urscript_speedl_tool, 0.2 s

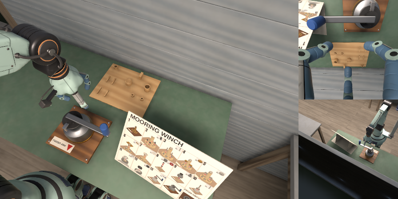R -226 526 321, 6 100 8, -59 -3 81, 70, tips 0 -43 147, 38 22 147, -37 21 147. Base. Camera 867, 3 86 51, 100 -4 0

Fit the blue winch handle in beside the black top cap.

speedl(in_tool([-0.019, 0.017, -0.025, 0.00, 0.00, 0.00]), a=5)
rq_move(129)
set_thumb([0.000, 0.000, 0.000])
set_index([0.000, 0.000, 0.000])
set_middle([0.000, 0.000, 0.000])
set_base([0.000, 0.000, 0.00])
